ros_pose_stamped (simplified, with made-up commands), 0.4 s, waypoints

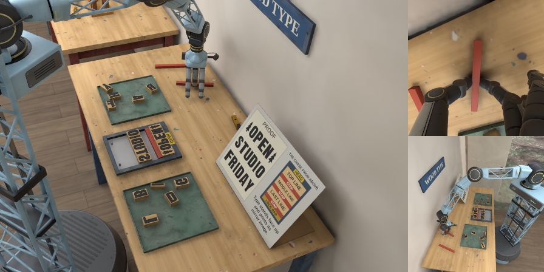R 824 -229 884, -2 0 -100, -88 -48 2, 14, tips 0 -20 176, 30 113 167, 0 17 178, -30 114 165. Base. Camera -603 -1003 2139, 64 31 -71, 49 -87 5
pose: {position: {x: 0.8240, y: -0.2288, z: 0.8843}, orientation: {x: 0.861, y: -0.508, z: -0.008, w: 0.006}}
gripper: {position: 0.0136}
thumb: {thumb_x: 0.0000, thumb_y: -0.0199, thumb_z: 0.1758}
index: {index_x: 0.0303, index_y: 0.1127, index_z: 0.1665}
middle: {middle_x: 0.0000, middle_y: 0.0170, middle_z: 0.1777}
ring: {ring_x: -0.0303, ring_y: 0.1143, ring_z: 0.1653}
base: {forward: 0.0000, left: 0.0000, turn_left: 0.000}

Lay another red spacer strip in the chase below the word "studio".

pose: {position: {x: 0.8241, y: -0.2288, z: 0.8954}, orientation: {x: 0.863, y: -0.504, z: -0.007, w: 0.006}}
gripper: {position: 0.0000}
thumb: {thumb_x: 0.0000, thumb_y: -0.0174, thumb_z: 0.1750}
index: {index_x: 0.0303, index_y: 0.1110, index_z: 0.1673}
middle: {middle_x: 0.0000, middle_y: 0.0126, middle_z: 0.1763}
ring: {ring_x: -0.0303, ring_y: 0.1120, ring_z: 0.1671}
